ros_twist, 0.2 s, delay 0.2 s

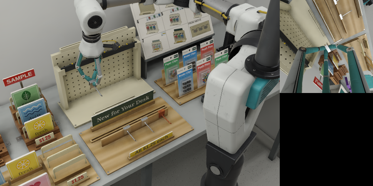R 561 19 238, 15 -2 -99, -24 97 -6, 6, tips 0 -8 198, 14 7 200, -4 0 198. Base. Camera -210 652 1048, 48 -57 -66, -76 -65 0

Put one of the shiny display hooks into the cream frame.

twist: {linear: {x: 0.173, y: -0.060, z: 0.015}, angular: {x: 0.00, y: 0.00, z: 0.00}}
gripper: {position: 0.000}
thumb: {thumb_x: 0.000, thumb_y: 0.000, thumb_z: 0.000}
index: {index_x: -0.005, index_y: -0.005, index_z: 0.000}
middle: {middle_x: 0.000, middle_y: 0.001, middle_z: 0.005}
cmd_vel: {linear: {x: 0.000, y: 0.000}, angular: {z: 0.00}}
